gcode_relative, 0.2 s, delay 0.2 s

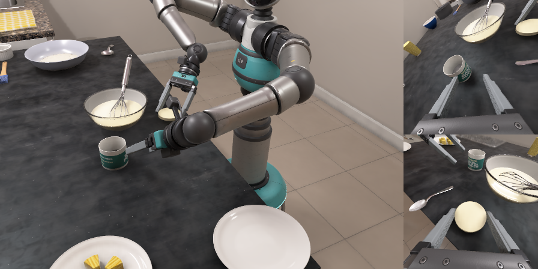R 391 83 872, 64 46 -61, 58 -81 0, 74. L 545 277 906, 39 -70 -60, -92 -23 -33, 60. Camera 737 1019 1467, -37 -74 -56, -90 44 1

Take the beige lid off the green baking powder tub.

T1 G91 G1 X0.5 Y-0.2 Z-2.5 A0.0 B0.0 C0.0 S80.0
T2 G91 G1 X-23.0 Y-11.3 Z3.9 A9.6 B-0.2 C-11.8 S29.8
